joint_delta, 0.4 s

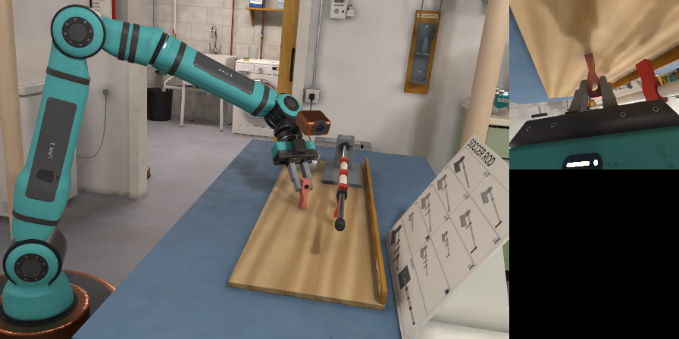R joints -28 8 106 -48 67 102, 727 182 875, 41 -56 -72, 80 60 0, 22. Camera 880 -1003 1264, -22 93 -29, 97 25 6

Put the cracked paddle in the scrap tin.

R462515423595569484478
